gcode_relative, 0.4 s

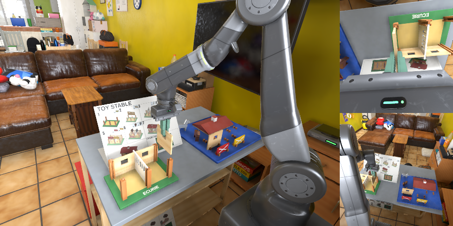R 494 134 973, -1 -1 -100, 0 100 -1, 5. Base. Camera -46 508 1383, 73 -53 -44, -57 -82 6

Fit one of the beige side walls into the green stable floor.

G91 G1 X3.3 Y4.4 Z-2.8 A0.0 B-0.1 C1.1 S0.2
